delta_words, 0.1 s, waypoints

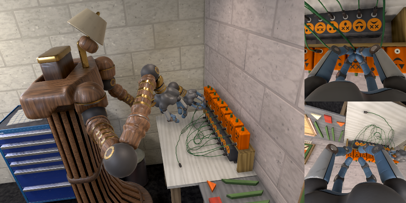R 75 565 948, 41 90 14, 38 -31 87, 35, tips 0 -27 179, 27 0 179, 0 27 178, -27 0 178. L 321 798 1468, 81 58 -5, -37 58 72, 3, tips 0 16 176, 17 -3 177, 3 -6 171, -8 3 171. Base. Camera 986, -5 44 89, 99 10 0

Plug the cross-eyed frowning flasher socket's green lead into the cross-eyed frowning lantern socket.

R right 0 tipaway 0 close 1t500501499i500500500m500500500r500500500 L right 1 near 1 tipaway 0 close 3t500487492i485513491m497506497r506497497 B500500500
